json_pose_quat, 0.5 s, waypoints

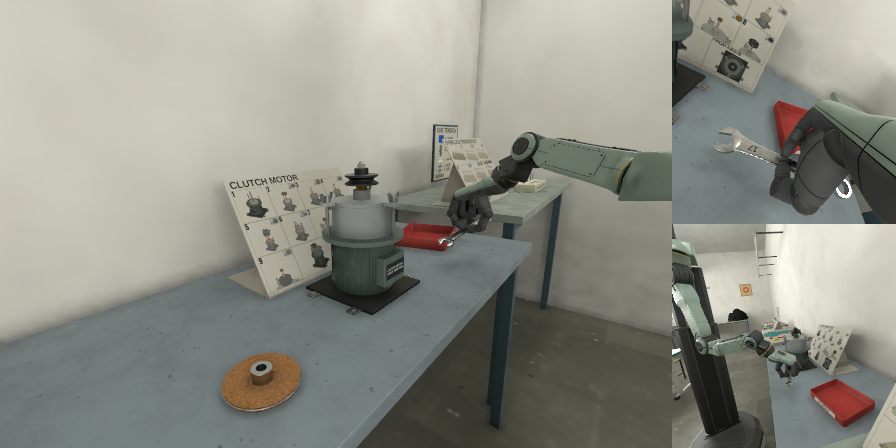R 488 406 92, 0 10 -99, 55 83 9, 4, tips 22 37 129, 24 67 131, 8 54 76, -14 52 68. Base. Camera -434 366 337, 88 42 -24, 42 -91 -4
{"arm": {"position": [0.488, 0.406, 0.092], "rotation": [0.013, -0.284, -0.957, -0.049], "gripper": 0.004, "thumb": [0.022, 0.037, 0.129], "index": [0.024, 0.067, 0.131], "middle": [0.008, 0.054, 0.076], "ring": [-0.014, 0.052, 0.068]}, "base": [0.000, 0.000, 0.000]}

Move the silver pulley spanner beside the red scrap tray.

{"arm": {"position": [0.596, 0.503, 0.100], "rotation": [0.005, -0.434, -0.900, -0.051], "gripper": 0.000, "thumb": [0.023, 0.043, 0.126], "index": [0.025, 0.064, 0.129], "middle": [0.008, 0.054, 0.075]}}
